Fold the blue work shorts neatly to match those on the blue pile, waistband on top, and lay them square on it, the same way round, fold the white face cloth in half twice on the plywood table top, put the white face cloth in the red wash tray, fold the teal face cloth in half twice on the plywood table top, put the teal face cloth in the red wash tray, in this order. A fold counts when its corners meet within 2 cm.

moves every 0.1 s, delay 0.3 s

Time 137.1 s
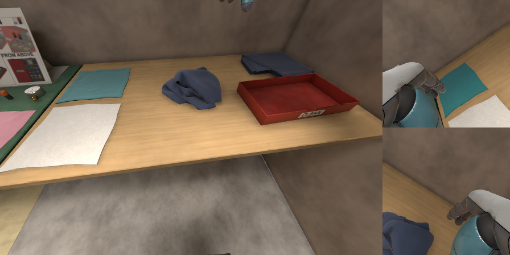C551 R528513357500600500488500599119t521486652i530630654m506630655e635502303 L399513316500600500512500401119t521514652i530370654m506370654e335521221

hold
R500498500 L500499500
R500495499e498503504 L500495499e500499503
R500490499e496504507 L500490499e500497504
R500487499e495500506 L500487500e501492504
R500484499e494497506 L500483499e501490506
R500479499e494492505 L500478499e501486506
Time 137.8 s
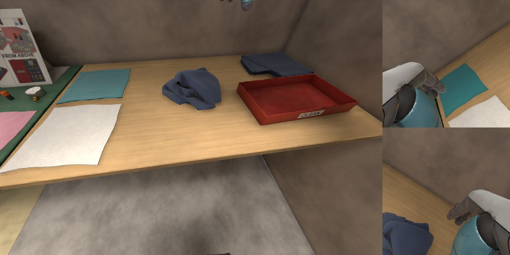C551 R528513357499600500488500599119t521486652i530630654m506630655e634504304 L399512316500600500512500401119t521514652i530370654m506370654e335523222

R499475500501500500500e494487503 L500476500e501482505
R500475500e494486503 L500475499e502482505
R500475500e494486503 L500475500e502482506
R500476501e495484502 L500476501e502482505
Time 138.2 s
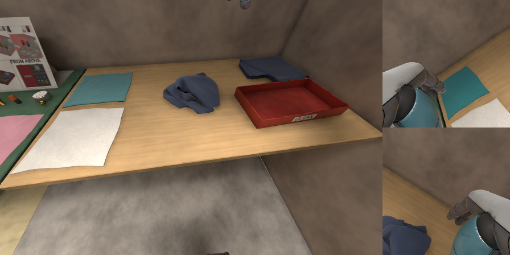C551 R527513359499600500488500599119t521486652i530630654m506630655e632510309 L399512319500600500512500401119t521514652i530370654m506370654e335526226

R500478500e496484501 L500478501e501482502
R500477500e496483501 L500477500e502481502
R499477500e496483501 L500477499501500500500e502481502
R500477500e496482500 L500477500e501481502
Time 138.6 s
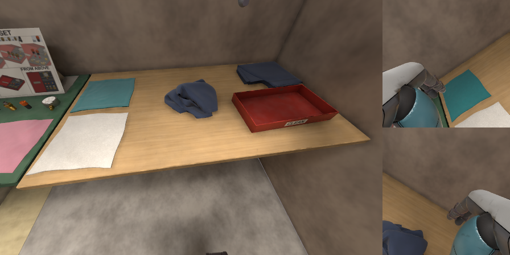C551 R527512362499600501488499599119t521486652i530630654m506630655e629514313 L398511321500600500512500401119t521514652i530370654m506370654e336528231

R500478500e496483501 L500478500e502482504
R500477500e496483501 L500477500e502481504
R500476500e496482501 L500477500e502480504
R500478500e497482500 L500478500e502480502
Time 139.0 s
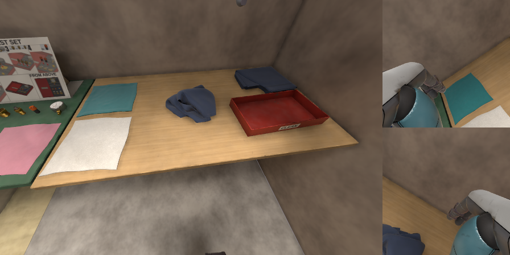C551 R527512365499600501488499599119t521486652i530630654m506630655e627516315 L398511324500600501512501401119t521514652i530370654m506370654e336530235

R500478500e498482499 L500478500e501479503
R500477500e497481500 L500477500e502479502
R500475500e497481500 L500476500e502479502
R500474499e496480500 L500475499e502479503
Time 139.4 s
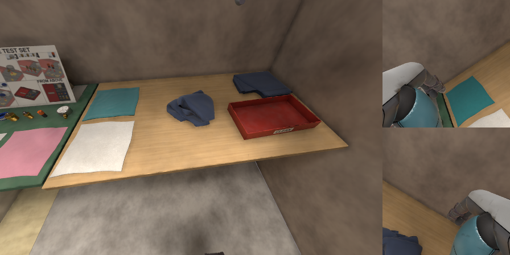C551 R527512367499600501488499599119t521486652i530630654m506630655e625519318 L398512326500600501512501401119t521514652i530370654m506370654e337532238

R500475499e497480499 L500475499e502479502
R499477499e497481499 L500476500e502479502
R500481500e498484498 L500481500e502482500
R500481500501500500500e498484498 L500481500e502483500
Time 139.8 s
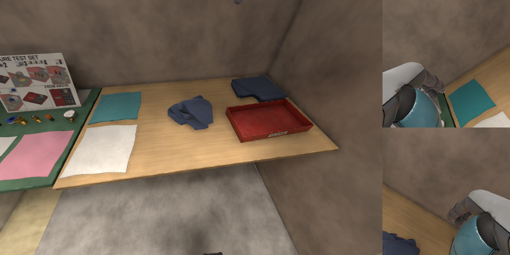C551 R526512369499600501488499599119t521486652i530630654m506630655e624521320 L397511328500600501512501401119t521514652i530370654m506370654e337534242

R500478500e498481497 L500479500e502480499
R500476499e497479497 L500476499e502478499
R500480499e497482497 L500480499e502481499
R500482500e498484497 L500482499e503483499
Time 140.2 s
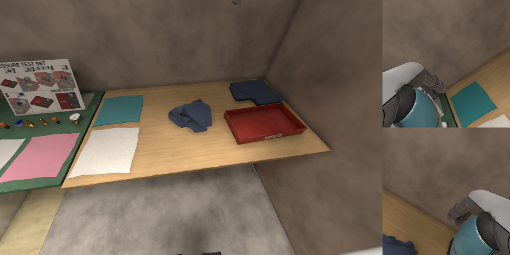C551 R526512372499600501488499599119t521486652i530630654m506630655e622523323 L397512331500600501512501401119t521514652i530370654m506370654e338535245

R500480501e497483496 L500480500e503481498
R500480501e497482495 L500480501e503479497
R500483500e497484494 L500483501e503481496
R500488500e498486493 L500488501e502483493
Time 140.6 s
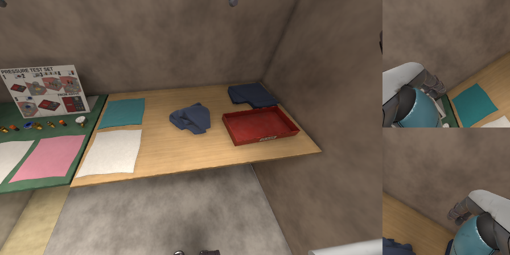C551 R525514377499600501488498599119t521486652i530630654m506630655e620525326 L397514335500600501512501401119t521514652i530370654m506370654e338537250

R499492501499500500500e497491495 L500491501e502488495
R499499502e495500499 L499497502e503496501
R499503503e495506502 L499502503499500500500e502503505
R500501503e497504502
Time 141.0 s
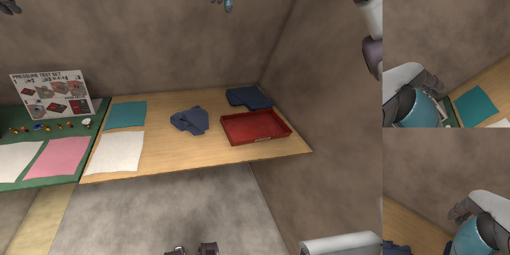C551 R525518383499600501488499599119t521486652i530630654m506630655e619530330 L396518343500600500512500401119t521514652i530370654m506370654e338540254

hold
hold
hold
B501501500
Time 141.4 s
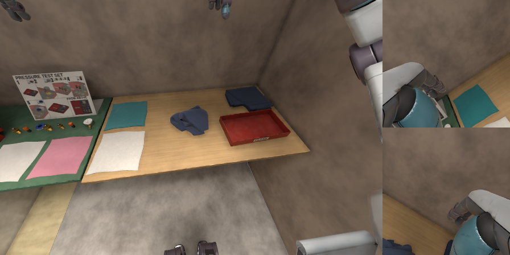C551 R524522386499600500488500599119t521486652i530630654m506630655e617533331 L395521345500600499512499401119t521514652i530370654m506370654e339542256

B509506500
B522514500
L497502505 B535521500
B541525500
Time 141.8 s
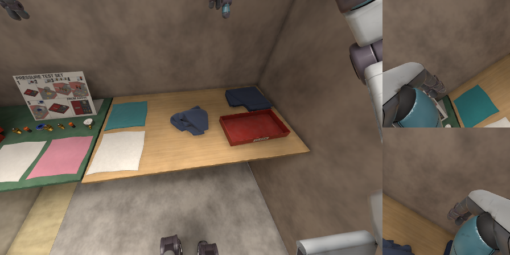C550 R524521386499600500488500599119t521486652i530630654m506630655e617533332 L395520345500600500512500401119t521514652i530370654m506370654e339542257

B539524500
B529518500
B514508500
hold
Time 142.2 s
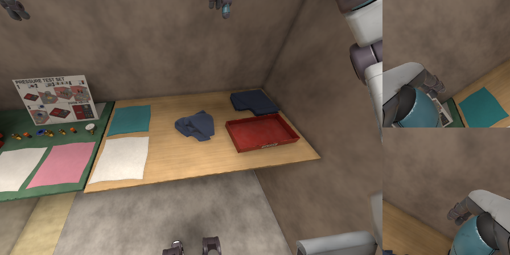C551 R524522386499600500488500599119t521486652i530630654m506630655e619533329 L396521345500600500512500401119t521514652i530370654m506370654e341541254

hold
hold
hold
hold
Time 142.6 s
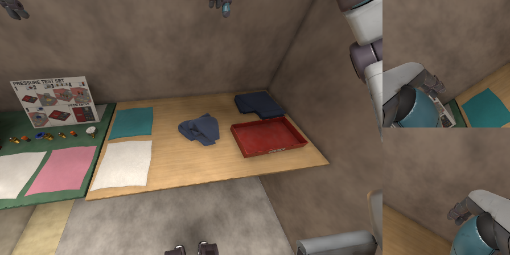C551 R524521385500600500488500599119t521486652i530630654m506630655e617532331 L396520345500600499512499401119t521514652i530370654m506370654e339541256

hold
hold
hold
hold
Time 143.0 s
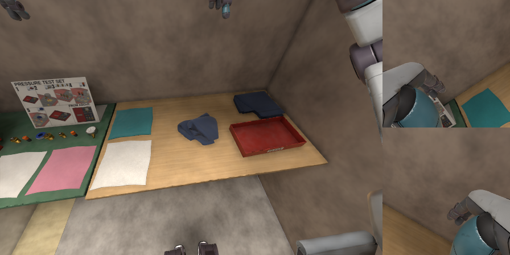C551 R524522386499600500488500599119t521486652i530630654m506630655e618533330 L396521345500600499512499401119t521514652i530370654m506370654e340541255

hold
R501502502500499500500e506498496 L505506505500502500500t500498501i500502501m500503500e499497497
R504504501501499500500e513496492 L512512507500505500500t500494501i500506501m500506500e499495496
R511504497502498501500e521493486 L522517507500508500500t500491501i500509501m500509500
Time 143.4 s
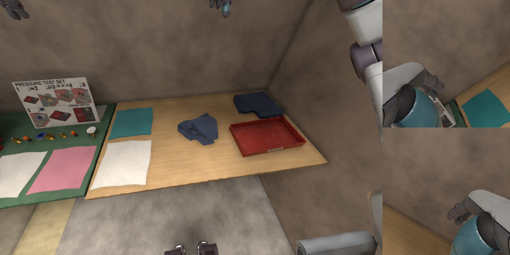C550 R524521386499600501488499599119t521486652i530630654m506630655e616533332 L396520345500600500512500401119t521514652i530370654m506370654e338542257

R516506494503497501500e526494482 L530522507500510500500t500490501i500510500m500510500
R519507493504497501500e529496479 L536526510500512500500t500490500i500510500m500511500
R518510494503497501500e529502479 L538530513500513499500t500490500i500510500m500511500
R518513495503496502500 L537534514500514499500t500489500i500510500m500511500
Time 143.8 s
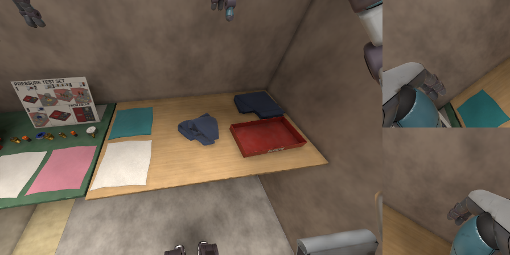C551 R528523385499600502486498599119t521486652i530630654m506630655e622531328 L403526347500600499503499400107t522506653i530379655m506377654e339541256

R517513494503496502500 L536534514501514499500t500490500i500510500m500510500
R518514493503496501500 L536534513501514500500i500503500m500502500
R518514491503496501500 L537533511500514500500t500501500m500501500
R519515491504496501500 L536533511500514499500t499500500i500502500m500502500
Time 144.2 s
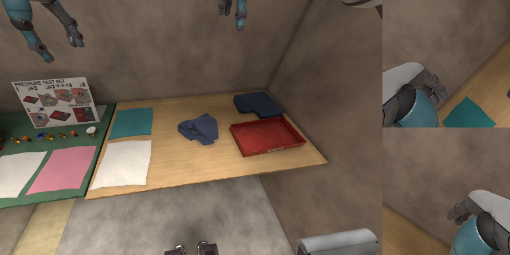C551 R535527382497600508481492598119t521486652i530630654m506630655e634532319 L418539352500600499484499401081t522493653i530392655m506391654e341546262

R519516491503497501500e522518478 L536534512500514499500t500496500m500502500
R518517491503497501500 L535535512500514500500t501483499i500511499m500505499
R517517492503496501500 L534536512500513500500t500499500i500501500m500501500
R518518491503496501500 L534536512500513499500i500498500
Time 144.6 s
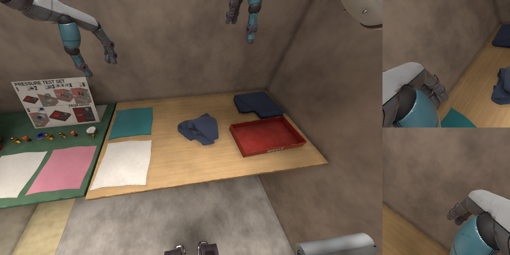C551 R543533379496599513475486596119t521486652i530630654m506630655e644538311 L434553357500600500463500407074t521490653i530395655m506395654e345554269

R518518490503496502500 L534536511501514499500t499507500
R518519489504496502500 L534535511501514499500
R518519489504496501500 L533536511500514500500
R518520489503496501500 L533537511500514500500
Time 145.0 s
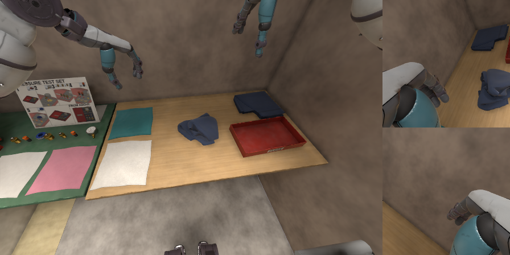C551 R550541375494598518471481594119t521486652i530630654m506630655e653544299 L449569362500600499445499416068t521486653i530398655m506397654e351563277

R519521490503496502500 L532537511501513499500
R519521489505494503500 L532538511501513499500
R519521488506491505500 L532538511500512500500
R520524486507489506500 L532538510500511500500
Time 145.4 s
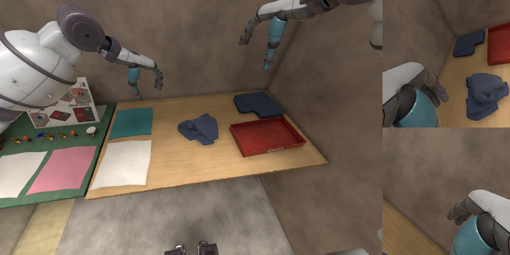C551 R558549371492597523465476590119t521486652i530630654m506630655e663547284 L463584367500600500429499430069t521487653i530397655m506397654e358572285

R520526486507488506500 L531539510500511500500
R520527486507488506500 L530540509501511500500
R519528486507489507500 L529539510501511500500
R518528486507489507500 L527538509500511500500
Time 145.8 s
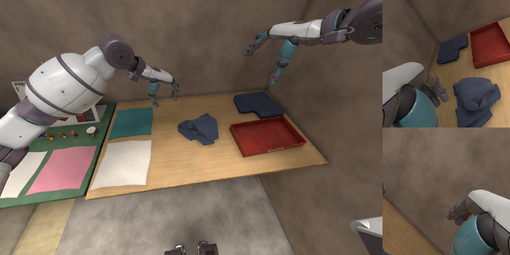C551 R565558366483594530455465582119t521486652i530630654m506630654e672544260 L477601371500600499418500443069t521487653i530397655m506396654e368582292

R517526487506490506500e502487463 L526535509500510499500
R516524489506491505500e501497472 L523532507500509499500
R514522490505492505500e501506478 L519528507501508500500
R512519491504493504500e501511483 L517524506501506500500
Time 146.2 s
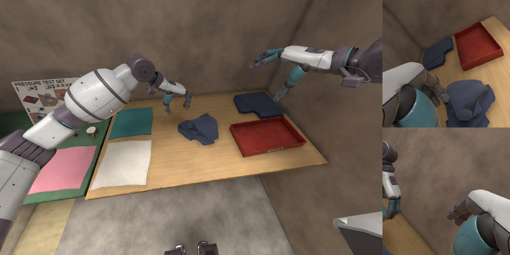C551 R573570360470588536445453569119t521486652i530630654m506630654e676535237 L489617375500600500409499458069t521487653i530397655m506396654e378590297

R510516492504494503500e500514488 L515522505500505500500
R508514494503495502500 L511518504500505500500
R504509496502497501500 L507511502
hold
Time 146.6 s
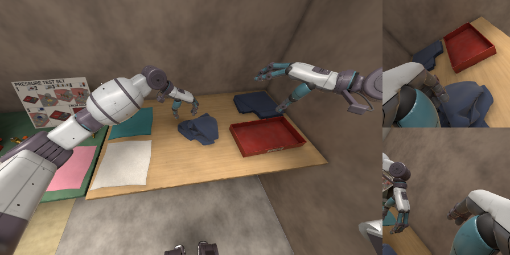C551 R578578356461584539441445560119t521486652i530630654m506630654e677536227 L497629378500600500405500468069t521487653i530397655m506396654e386596301

hold
hold
R500500500
hold
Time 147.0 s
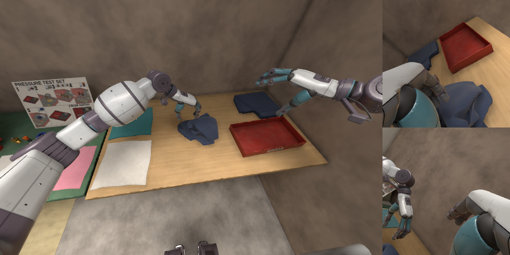C551 R579582354459582540440443556119t521486652i530630654m506630654e677540224 L500633378500600500404500471069t521487653i530397655m506396654e389598302

L500505501
L501515501
L501523500e500507497
L501525500
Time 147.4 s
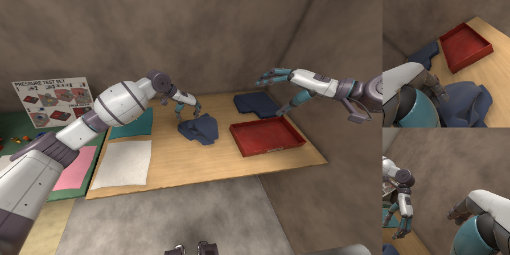C551 R580582354459582540440443556119t521486652i530630654m506630654e677540224 L500633379500600500404500471069t521487653i530397655m506396654e389598302

L501525500
L502525500
L502525500
L502525500
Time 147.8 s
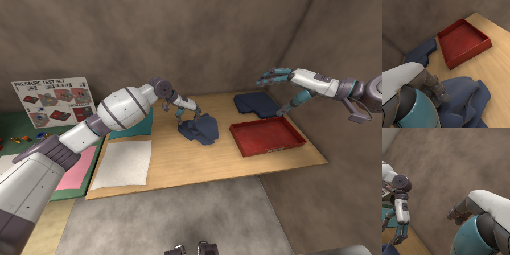C551 R580581354459582540440443556119t521486652i530630654m506630654e677540224 L500642378500600500404500471069t521487653i530397655m506396654e390600301

L501521500
L501511500
hold
hold
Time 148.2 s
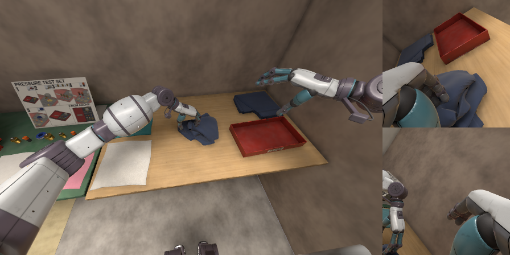C551 R580581354459582540440443556119t521486652i530630654m506630654e677540224 L501653378500600500404500471069t521487653i530397655m506397654e391605299

hold
Lt500498500i500501500m500501500
Lt500495500i500504500m500504500
Lt500494500i500505500m500505500
Lt500495500i500505500m500505500
Lt500496500i500505500m500505500
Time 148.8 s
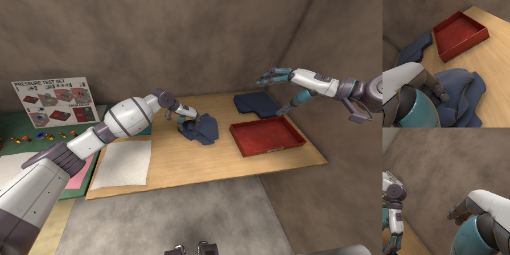C551 R580581354459582540440443556119t521486652i530630654m506630654e677540224 L501654378500600500404500471069t521487653i530397655m506397654e392606298

Lt500497500i500505500m500505500
Lt500497500i500505500m500505500
Lt500497500i500505500m500505500
Lt500496500i500505500m500505500
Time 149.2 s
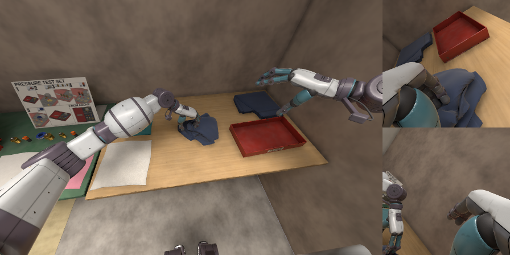C551 R580581354459582540440443556119t521486652i530630654m506630654e677540224 L501654378500600500404500471057t521481653i530403655m506403654e392606298

Lt500496500i500505500m500505500
Lt500496500i500505500m500505500
Lt500496500i500505500m500505500
Lt500496500i500505500m500505500
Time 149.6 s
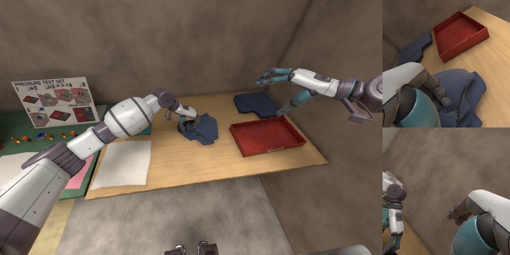C551 R580581354459582540440443556119t521486652i530630654m506630654e677540224 L501654378500600500404500471047t522477653i530409655m506409654e392606298

Lt500496500i500505500m500505500
Lt500496500i500505500m500505500
Lt500496500i500505500m500505500
Lt500495500i500506500m500506500
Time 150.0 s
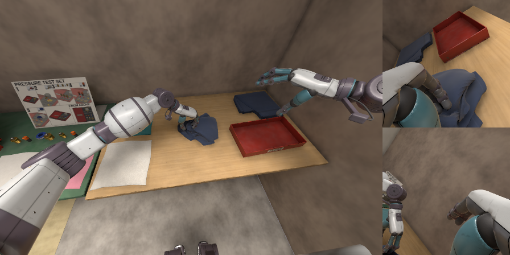C551 R580581354459582540440443556119t521486652i530630654m506630654e677540224 L501654378500600500404500471037t522472653i530416655m506415655e392606298

Lt500495500i500506500m500506500
Lt499495500i500506500m500506500
Lt499495500i500506500m500506500
Lt500495500i500506500m500506499
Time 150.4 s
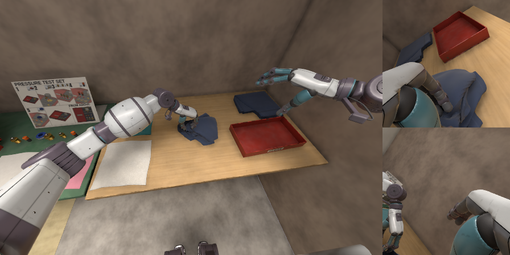C551 R580581354459582540440443556119t521486652i530630654m506630654e677540224 L501654378500600500404500471026t522467653i530422655m506420655e392606298

Lt500495500i500506500m500507499
Lt500495500i500506500m500506500
Lt500495500i500507500m500505500
Lt500495500i500507499m500506500
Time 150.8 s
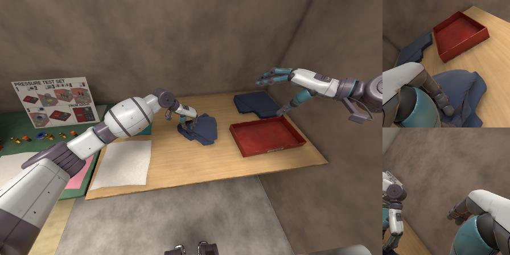C551 R580581354459582540440443556119t521486652i530630654m506630654e677540224 L501654378500600500404500471012t521461653i530429655m506427655e392606298

Lt500495500m500506499
Lt500495500m500506499
Lt500494499
Lt500493500
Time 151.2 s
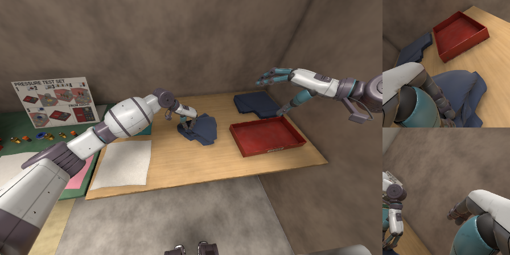C551 R580581354459582540440443556119t521486652i530630654m506630654e677540224 L501654378500600500404500471000t522455653i530437655m506433655e392606298

Lt500493499
Lt500492499
Lt501489496i500508497m500503499
Lt502478492i499516494m500507497
